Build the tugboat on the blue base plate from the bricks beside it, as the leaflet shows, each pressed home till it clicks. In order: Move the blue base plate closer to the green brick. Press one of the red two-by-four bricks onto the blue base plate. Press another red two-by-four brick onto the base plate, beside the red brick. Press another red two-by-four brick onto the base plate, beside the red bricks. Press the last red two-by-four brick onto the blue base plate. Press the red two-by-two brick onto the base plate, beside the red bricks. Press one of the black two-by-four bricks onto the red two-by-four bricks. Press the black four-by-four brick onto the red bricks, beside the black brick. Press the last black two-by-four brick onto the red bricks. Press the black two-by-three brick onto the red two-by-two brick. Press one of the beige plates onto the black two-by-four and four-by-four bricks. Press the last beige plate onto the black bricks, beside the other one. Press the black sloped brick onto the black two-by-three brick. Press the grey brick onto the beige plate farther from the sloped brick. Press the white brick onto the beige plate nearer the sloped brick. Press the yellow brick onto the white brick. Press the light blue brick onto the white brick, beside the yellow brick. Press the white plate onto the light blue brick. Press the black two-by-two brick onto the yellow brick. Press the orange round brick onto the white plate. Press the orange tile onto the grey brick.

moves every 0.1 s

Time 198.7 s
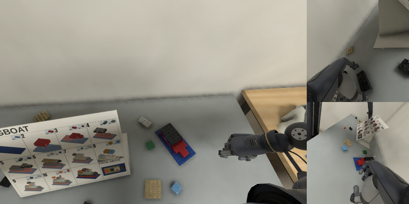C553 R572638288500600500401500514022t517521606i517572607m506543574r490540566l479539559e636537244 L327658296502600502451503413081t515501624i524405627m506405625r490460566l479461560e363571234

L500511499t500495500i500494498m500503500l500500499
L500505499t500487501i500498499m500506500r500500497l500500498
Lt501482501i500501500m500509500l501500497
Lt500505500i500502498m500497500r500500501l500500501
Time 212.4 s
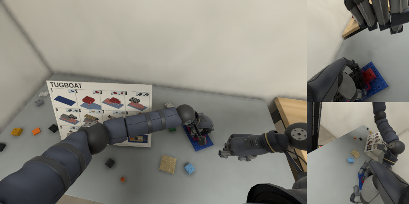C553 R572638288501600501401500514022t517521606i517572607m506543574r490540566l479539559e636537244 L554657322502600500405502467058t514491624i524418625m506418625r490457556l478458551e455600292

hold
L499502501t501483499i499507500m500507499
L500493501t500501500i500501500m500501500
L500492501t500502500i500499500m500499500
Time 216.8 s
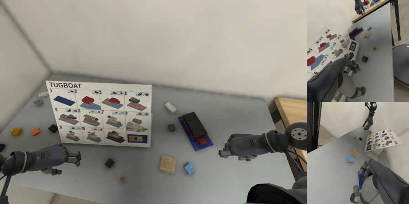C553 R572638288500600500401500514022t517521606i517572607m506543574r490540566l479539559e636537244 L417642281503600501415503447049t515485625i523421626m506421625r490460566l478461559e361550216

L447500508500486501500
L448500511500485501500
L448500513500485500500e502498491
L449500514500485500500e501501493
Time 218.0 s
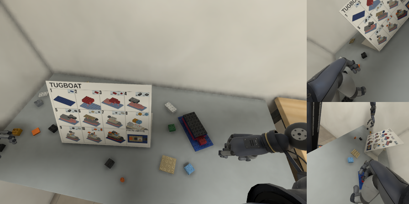C553 R572638288500600500401500514022t517521606i517572607m506543574r490540566l479539559e636537244 L348642298501600503469503405049t515485625i523421626m506421625r490460566l478461559e361550214

L449503514500486500500
L450505514500486500500
L453510513500487501500
L458515512500489501500
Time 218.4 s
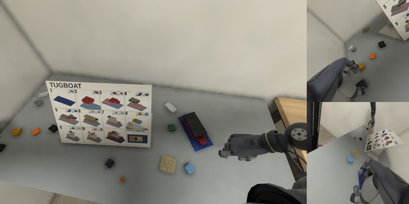C553 R572638287500600500401500514022t517521606i517572607m506543574r490540566l479539559e636537244 L326645304501600503489503401049t515485625i523421626m506421625r490460566l478461559e360556224

L467521509500491501500
L478526506500493501500
L489527503500496501500e505525516
L497525501500498501500
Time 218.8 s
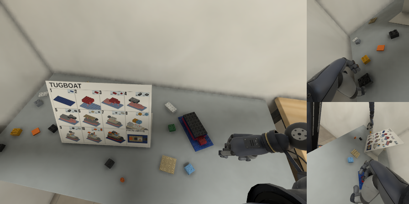C553 R572638287500600500401500514022t517521606i517572607m506543574r490540566l479539559e636537243 L318656307501600503497503400049t515485625i523421626m506421625r490460566l478461559e362566235

L500520499
L500513499
L500507500
L500502500
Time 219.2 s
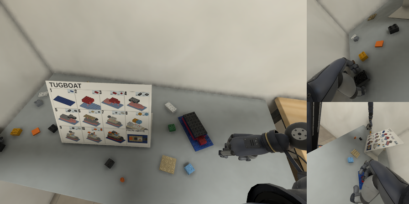C553 R572638287500600500401500514022t517521606i517572607m506543574r490540566l479539559e636537244 L318661307500600503498503400049t515485625i523421626m506421625r490460566l478461559e363571237

hold
hold
Lt500494500i500504500m500504501
L500500499i500505500
Lt500494499i500505500m500505500
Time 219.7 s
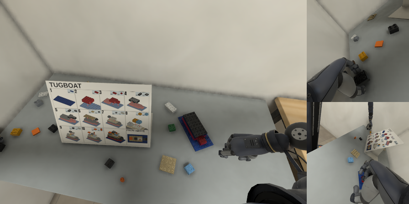C553 R572638287500600500401500514022t517521606i517572607m506543574r490540566l479539559e636537244 L318661306500600503498503400042t515481625i523424626m506424626r490460566l478461559e363571237

Lt500494500i500506500m500506500
Li500506500m500506500
Li500506500m500505500
Lt500495500i500506500m500506500
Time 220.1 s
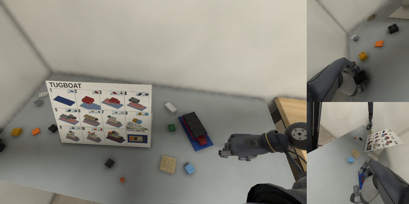C553 R572638287500600500401500514022t517521606i517572607m506543574r490540566l479539559e636537244 L318661306500600503498503400030t515476625i523431626m506431626r490460566l478461559e363571237

Lt500499500i500503500m500506500
Lt500497499m500501499
Lt501486496i499506498m500505497r500500499l500500499
Lt502474492i499511496m500509495r500500497l501500497
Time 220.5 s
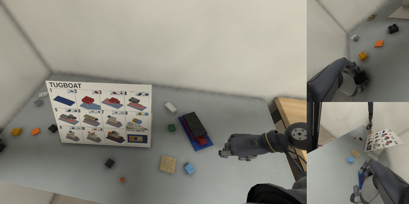C553 R572638287500600500401500514022t517521606i517572607m506543574r490540566l479539559e636537244 L318661306500600503498503400028t515476625i524433626m506432625r490460566l478461559e363571237

Lt503468489i498515495m499514495
Li498516495m499514495r500500497
Lr500500497l501500498
Ll501500498
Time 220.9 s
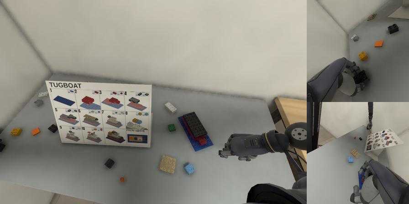C553 R572638287500600500401500514022t517521606i517572607m506543574r490540566l479539559e636537244 L318661306500600503498503400026t515474624i523433625m506433625r490460562l479461556e363571237

L500499500r500500497l500500498e501502496
L500492500r500500497l500500498e499499492
L500483499
L503473499500501501500r500499497l500499498
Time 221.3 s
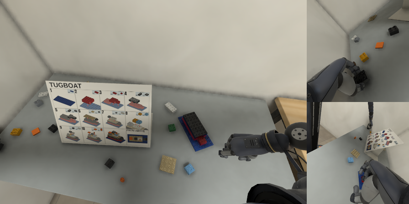C553 R572638287500600500401500514022t517521606i517572607m506543574r490540566l479539559e636537244 L318657306500600503498503400026t515474624i523433625m506433625r490460559l479461554e363569234

L510467499500503500500
L522465498500505500500
L534467497500506500500r499499499l500499499
L544474495500506499500
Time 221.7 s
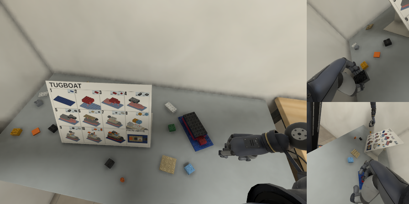C553 R572638287500600500401500514022t517521606i517572607m506543574r490540566l479539559e636537244 L327643305499600503491503400026t515474624i523433625m506433625r490459557l479460552e360557223

L550482495500506499500
L552490496500507499500r500498499l500499499
L553494496500507499500
L553498495500507499500
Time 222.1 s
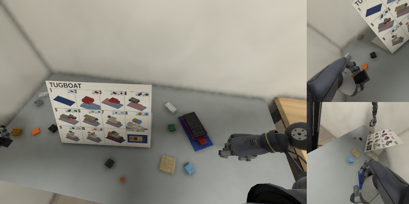C553 R572638287500600500401500514022t517521606i517572607m506543574r490540566l479539559e635537244 L350637303500600503482503402026t515474624i523433625m506433625r490457556l478458551e361548214

L554499495500507499500
L554500495500507499500
L553500496500507500500
L553500496500508500500
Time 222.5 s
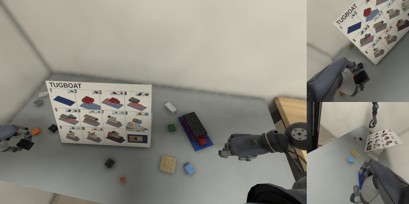C553 R572638288500600500401500514022t517521606i517572607m506543574r490540566l479539559e635537244 L373637301500600503471503404026t515474624i523433625m506433625r490457556l478458551e361544213

L553500496500508499500
L554500495500508499500
L554500495500508499500
L553500495500508500500
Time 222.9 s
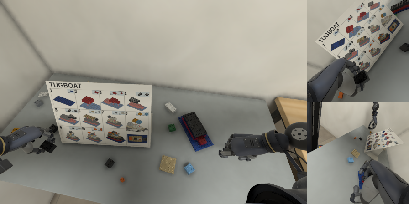C553 R572638287500600500401500514022t517521606i517572607m506543574r490540566l479539559e635537244 L397637299502600503459503409026t515474624i523433625m506433625r490457556l478458551e361546215

L553500495500508500500
L553500495500508499500
L553500496500508499500
L553501496500508500500
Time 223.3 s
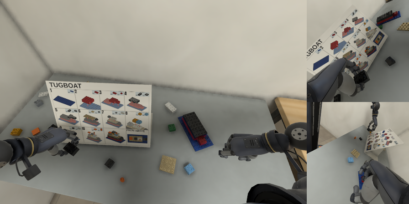C553 R572638288500600500401500514022t517521606i517572607m506543574r490540566l479539559e635537244 L421637297502600503448503414026t515474624i523433625m506433625r490457556l478458551e360555220

L553501495500508500500
L554500495500508499500
L554499495500509499500
L553500495500509500500
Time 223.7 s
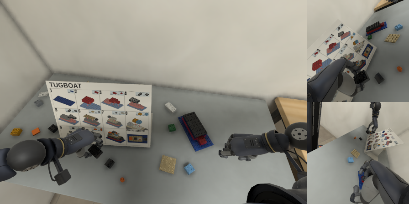C553 R572638288500600500401500514022t517521606i517572607m506543574r490540566l479539559e636537244 L445637295503600502438504422026t515474624i523433625m506433625r490457556l478458551e363571231

L553500496500508500500
L553500498500508500500
L553500499500508500500
L554500501500508500500
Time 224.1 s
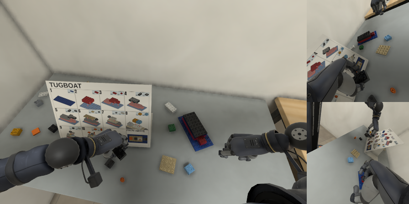C553 R572638287500600500401500514022t517521606i517572607m506543574r490540566l479539559e636537244 L468637293503600502429504430026t515474624i523433625m506433625r490457556l478458551e374592247

L554499503500508500500
L553499504500508500500e543526541
L553500506500508500500
L553500508500508499500
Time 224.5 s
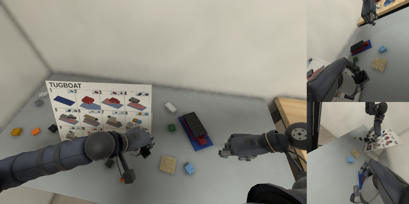C553 R572638287500600500401500514022t517521606i517572607m506543574r490540566l479539559e635537244 L492637295503600501421503439026t515474624i523433625m506433625r490457556l478458551e394604265

L552500509500507499500
L552499511500507500500
L552499512500507500500
L551500514500507499500t502470489e545495528
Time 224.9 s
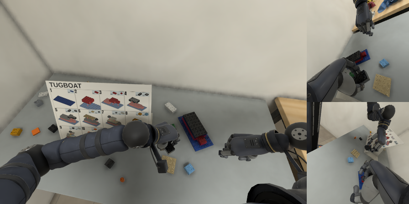C553 R572638287500600500401500514022t517521606i517572607m506543574r490540566l479539559e635537244 L516637300503600501414503449026t515474624i523433625m506433625r490457556l478458551e416609278

L551500515500507499500e543490527
L550500516500506499500e545491521
L550502515500506499500
L548505514501506499500e542487515
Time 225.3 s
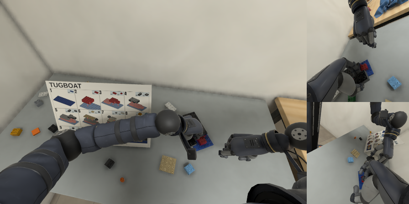C553 R572638287501600500401500514022t517521606i517572607m506543574r490540566l479539559e635537244 L538638307503600500409503458026t515474624i523433625m506433625r490457556l478458551e436605288

L544509514501505499500e537478519
L536515513500504499500e531484512
L527520510500503499500e526496501
L516522505501503499500
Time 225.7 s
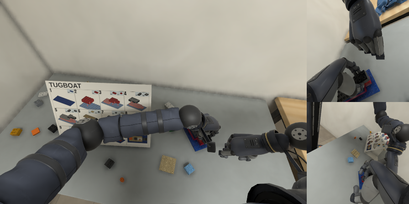C553 R572638287500600500401500514022t517521606i517572607m506543574r490540566l479539559e635537243 L555644312503600500407503464026t515474624i523433625m506433625r490457556l478458551e451598293

L506522502
L500519501
L499514500500500499500
hold
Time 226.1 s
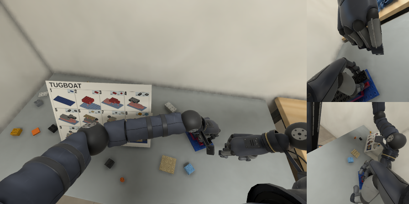C553 R572638287500600500401500514022t517521606i517572607m506543574r490540566l479539559e635537244 L557652313504600500406504466026t515474624i523433625m506433625r490457556l478458551e454601290

L499502500
hold
L500500500
hold
L499501500
L497502500499501501500
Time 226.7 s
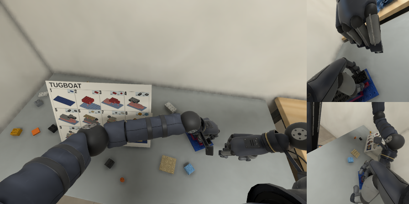C553 R572638287500600500401500514022t517521606i517572607m506543574r490540566l479539559e635537244 L557653313504600500406504466026t515474624i523433625m506433625r490457556l478458551e453601290

hold
L499501500
L500502500
L500503500
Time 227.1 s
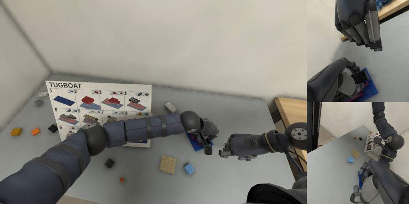C553 R572638287500600500401500514022t517521606i517572607m506543574r490540566l479539559e635537244 L556654313503600499406503467026t515474624i523433625m506433625r490457556l478458551e453601290

L499502501
L499501502
hold
hold
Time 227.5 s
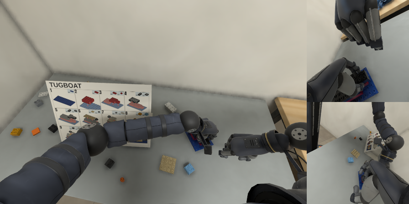C553 R572638288500600500401500514022t517521606i517572607m506543574r490540566l479539559e635537244 L556654313503600499406503467026t515474624i523433625m506433625r490457556l478458551e453601290

L501501501
L502501501
L501501500
L498501499
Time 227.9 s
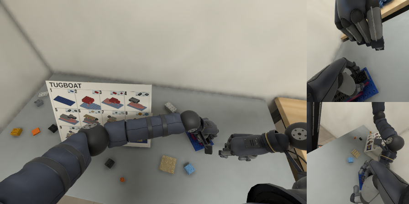C553 R572638288500600500401500514022t517521606i517572607m506543574r490540566l479539559e636537244 L557654313503600499406503467026t515474624i523433625m506433625r490457556l478458551e454601290

L497501499
L497501499
L498501500
L500502501
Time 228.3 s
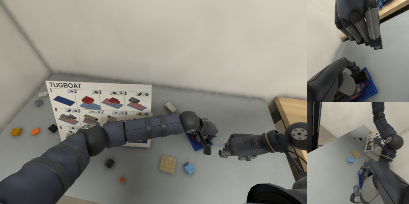C553 R572638288500600500401500514022t517521606i517572607m506543574r490540566l479539559e635537244 L556654313503600499406503467026t515474624i523433625m506433625r490457556l478458551e453601290

L501505501
L501508501
L500511501
L500512501
